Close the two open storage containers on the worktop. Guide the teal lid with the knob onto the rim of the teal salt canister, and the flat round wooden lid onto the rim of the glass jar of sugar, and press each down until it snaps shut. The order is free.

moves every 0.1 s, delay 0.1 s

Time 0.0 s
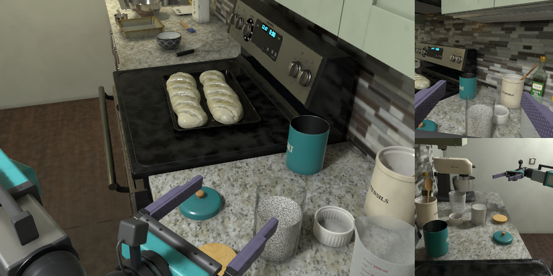C533 R511608369561507579578510439128e452603332

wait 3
R500499500e500500500
hold
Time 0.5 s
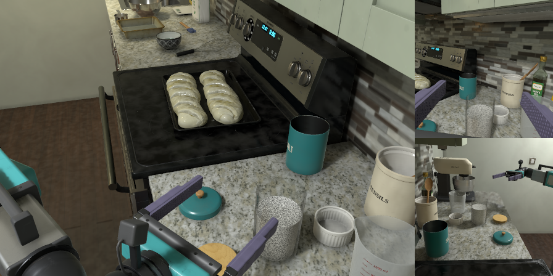C533 R511608369561507579578510439128e452603332

Re500501500
hold
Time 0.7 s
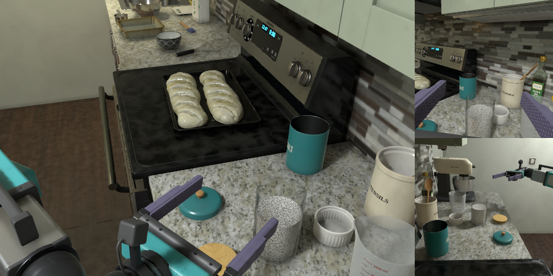C533 R511608369561507579578510439128e452603332

Re500501501
Re500501501
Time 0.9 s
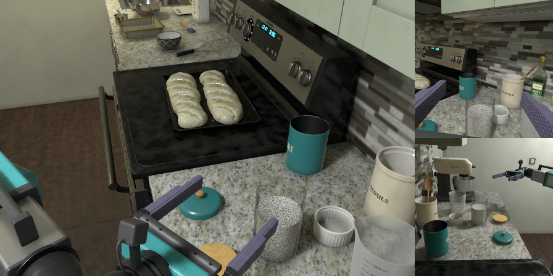C533 R511608369561507579578510439128e452604332

Re500503500
Re500503500
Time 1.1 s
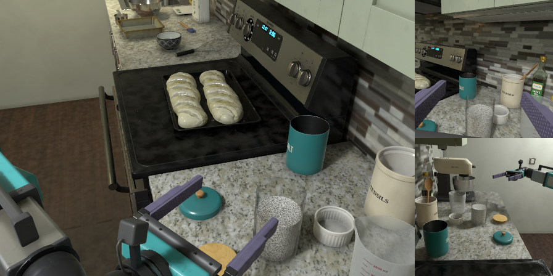C533 R511608369561507579578510439128e452604332

Re500502500
Re500502500
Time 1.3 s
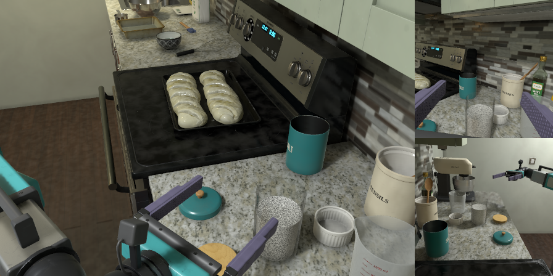C533 R511608369561507579578510439128e452605332

Re500503500
Re500504500
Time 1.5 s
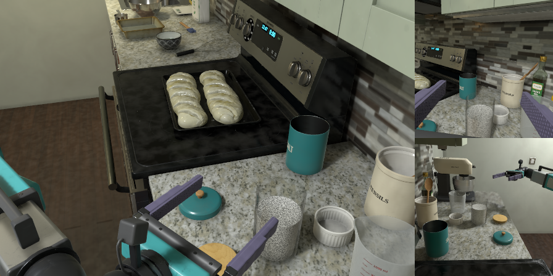C533 R511608369561507579578510439128e452605332

Re500503500
Re500503500
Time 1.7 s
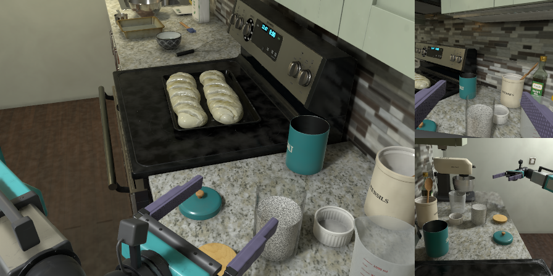C533 R511608369561507579578510439128e452606332

Re500503500
Re500503500
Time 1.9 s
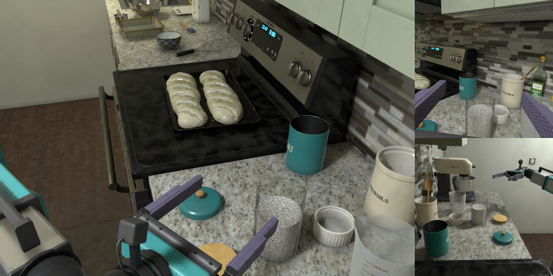C533 R511608369561507579578510439128e452606332

Re500503500
Re501504500
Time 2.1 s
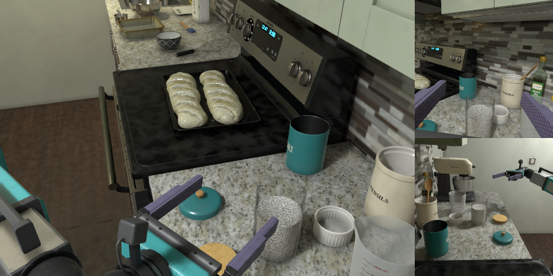C533 R511608369561507579578510439128e452607332

Re500503500
Re500503500
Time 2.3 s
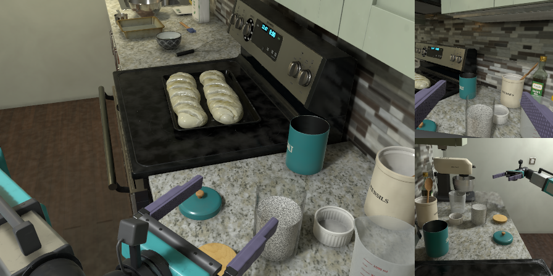C533 R511608369561507579578510439128e452608332

Re500504500
Re500503500
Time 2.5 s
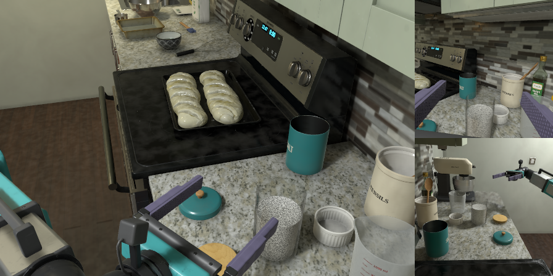C533 R511608369561507579578510439128e452608332

Re500503500
Re500503500
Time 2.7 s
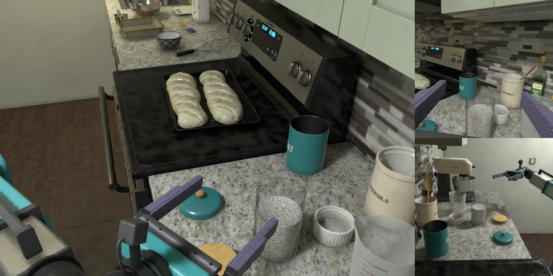C533 R511608369561507579578510439128e452609332

Re500504500
Re500504499
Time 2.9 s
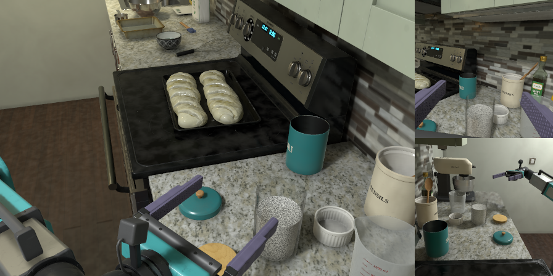C533 R511608369561507579578510439128e452609332

Re500503500
Re500504499
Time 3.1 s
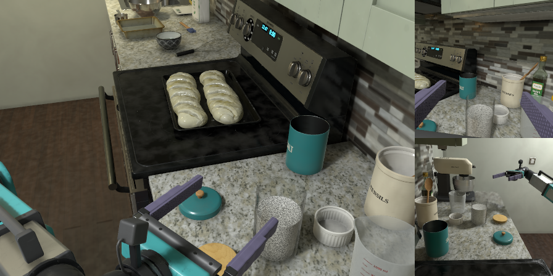C533 R511608369561507579578510439128e452610331

Re500504499
Re500504499
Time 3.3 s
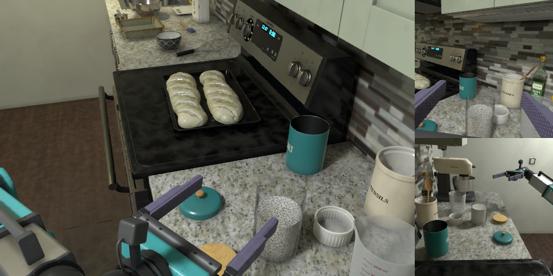C533 R511608369561507579578510439128e453611331

Re500504499
Re500504499
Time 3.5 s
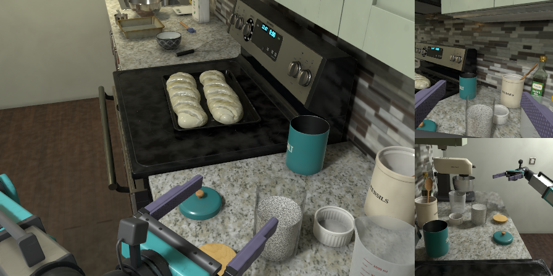C533 R511608369561507579578510439128e453611331

Re501504499
Re501504499
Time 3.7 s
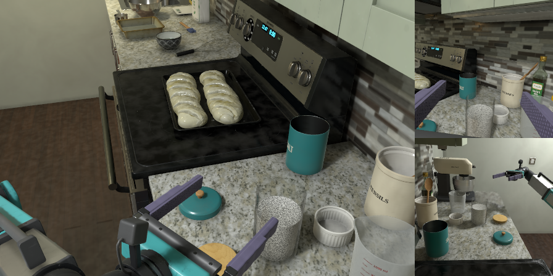C533 R511608369561507579578510439128e453612331

Re501503500
Re501503500
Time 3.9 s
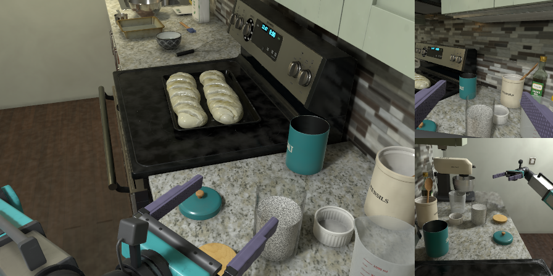C533 R511608369561507579578510439128e453613331

Re501503500
Re500502500
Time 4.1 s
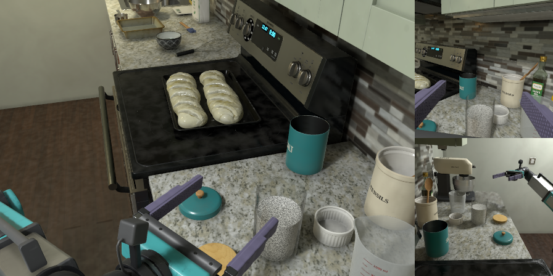C533 R511608369561507579578510439128e453613331

R500501500
Re500502500
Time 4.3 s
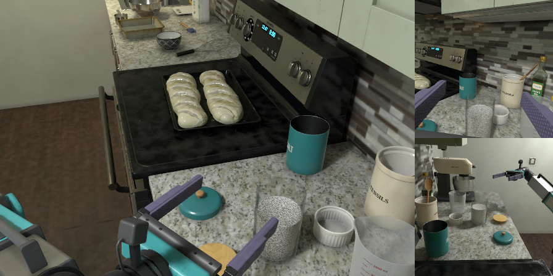C533 R511608369561507579578510439128e453614331

hold
Re500502500
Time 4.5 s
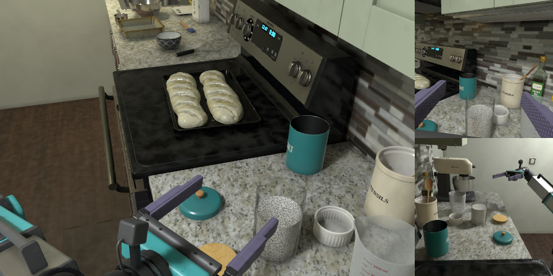C533 R511608369561507579578510439128e453614330

hold
hold
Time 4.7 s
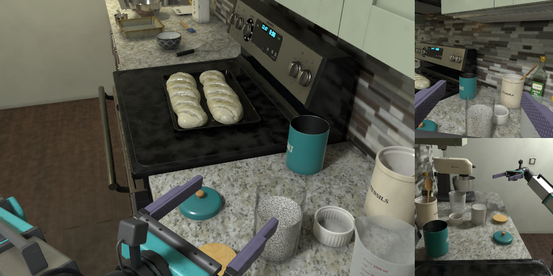C533 R511608369561507579578510439128e453614330

hold
hold
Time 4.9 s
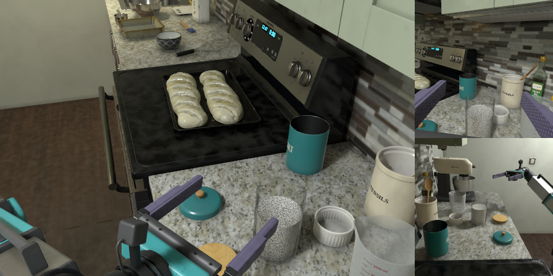C533 R511608369561507579578510439128e453614330

R500504504499502502500
R500508508497503505500
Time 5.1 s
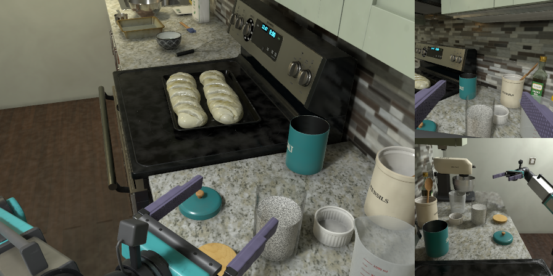C533 R511608369561507579578510438128e453614330

R499513511495505507500
R499517512493507509500
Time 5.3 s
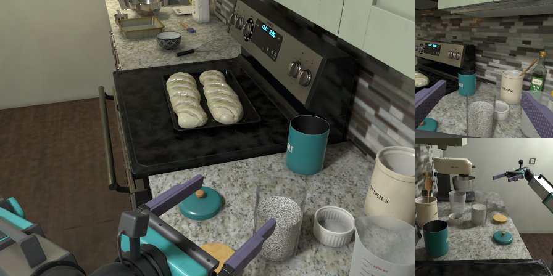C533 R511610371563512577576512436128e452613333

R498521514492508512500
R498523514491509513500
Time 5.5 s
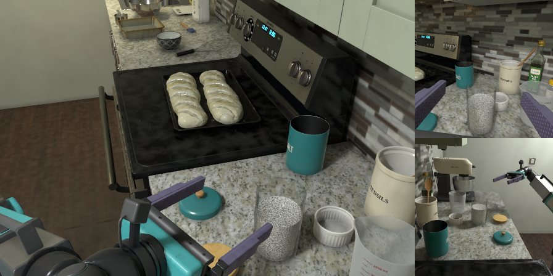C533 R511615375567524571570514430128e449611341

R498525512491509513500
R497525512491509513500
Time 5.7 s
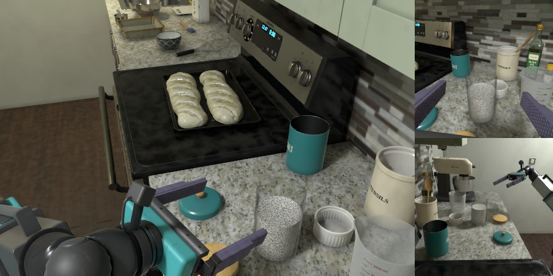C533 R510619377568532566565515425128e448610344

R498525511491510513500
R498525511491510513500
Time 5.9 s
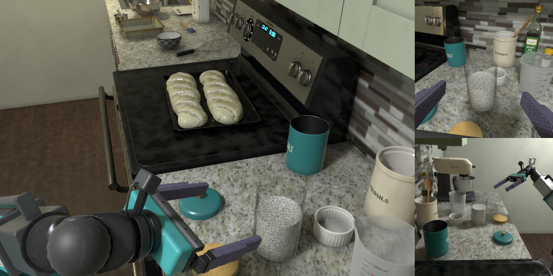C533 R510625379569542559558516420128e446609351

R497526510491509514500
R497526510491509514500
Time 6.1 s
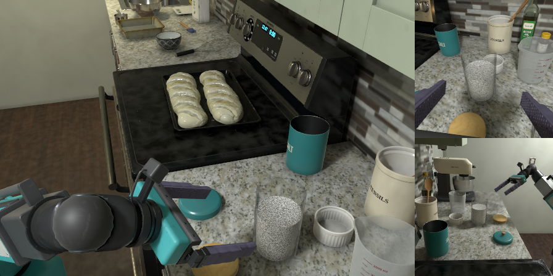C533 R509632382568555548548516414128e446607361

R497527510491509513500
R497527511491509513500
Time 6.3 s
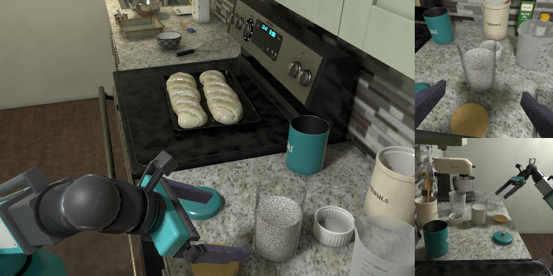C533 R509637384565565540541515410128e446607368

R497527510491509513500
R497527510491509513500
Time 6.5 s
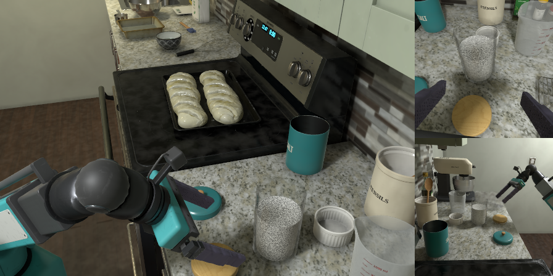C533 R508643386561573531533512406128e448607375

R496528510491509513500
R496528510492509513500
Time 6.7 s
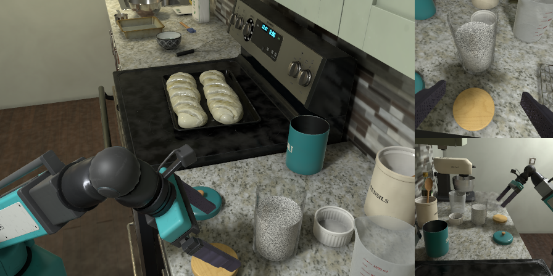C533 R507649388555580522526509404128e450608382

R496526509492509512500
R497524508493508511500
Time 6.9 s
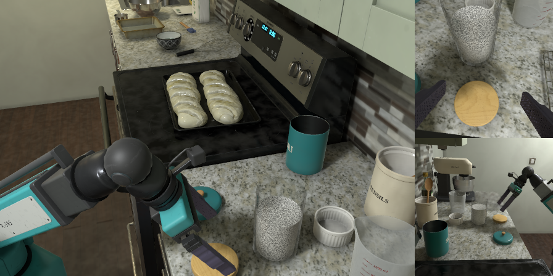C533 R506654390551585516520506402128e452609386

R497520508494506509500
R498516506496504507500
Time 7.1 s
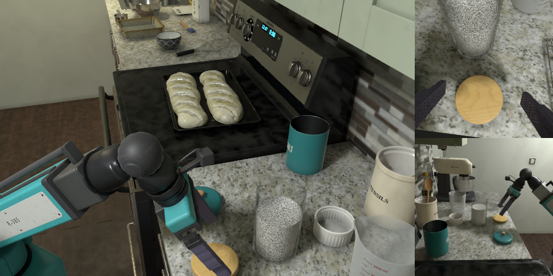C533 R506659391545589508514502401128e455610392

R499509503498502504500
hold
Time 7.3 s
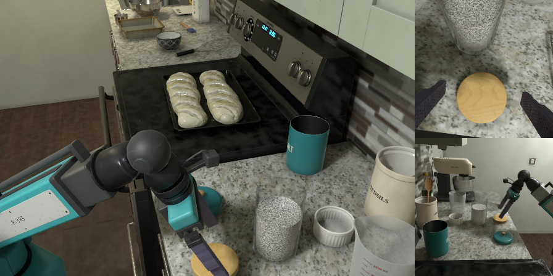C533 R505662393541591505511500401128e457612395

hold
R500500500500500500500
R500501500
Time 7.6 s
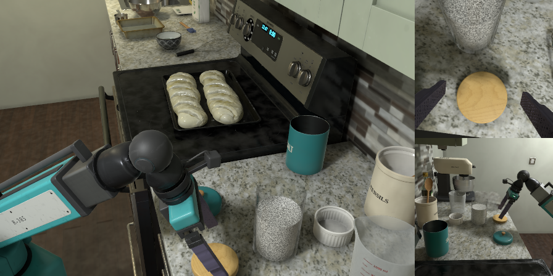C533 R505662393540591505511500401128e458612396

R500509501
R500517501500500500492
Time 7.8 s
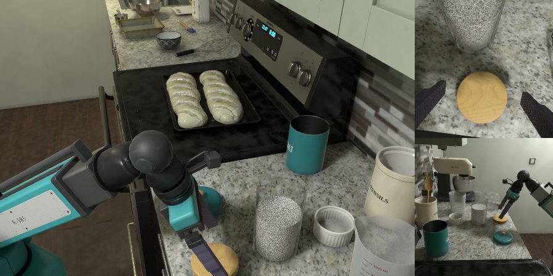C533 R505663393540591505511500401128e457613396

R501519501
R501516500500500500484
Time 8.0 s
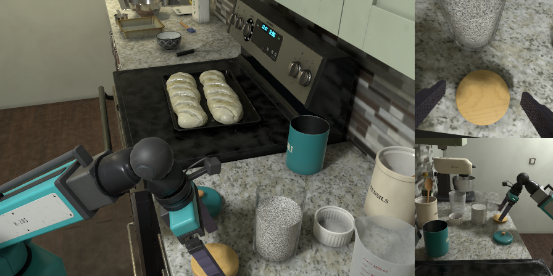C533 R506668393540591504511500401128e457617396

R500513500
R500509500
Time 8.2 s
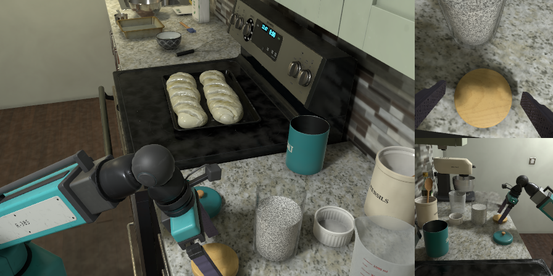C533 R506671393540591505511500401112e457620396

hold
R500501500
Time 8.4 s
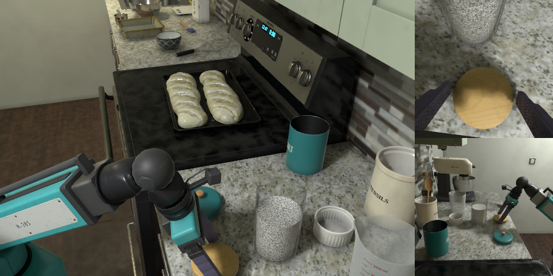C533 R506672393540591505511500401112e457621396

R500500500500500500460
R500500500500500500460
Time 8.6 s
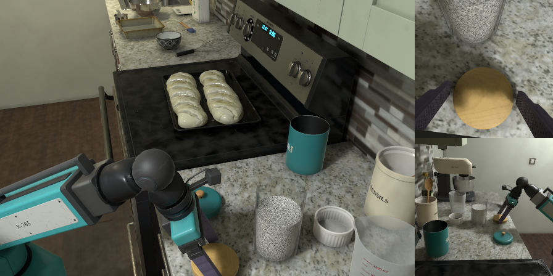C533 R506672393540591505511500401098e457621396

R500500500500500500490
R500500500500500500490
R500499500500500500490
R500494500
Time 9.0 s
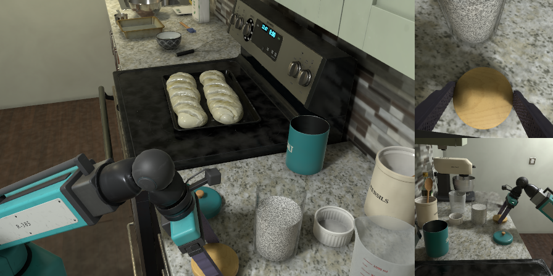C533 R506672393540591505511500401098e457621396

R500486499
R500475499
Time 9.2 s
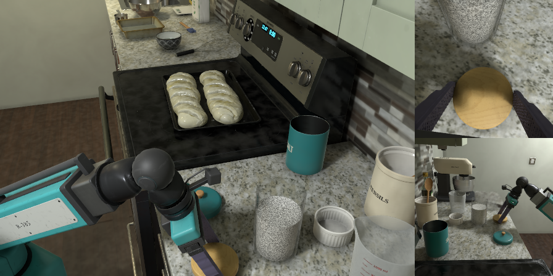C533 R505670393540591505511500401098e457618396

R501465498500499500500
R502456498500498499500
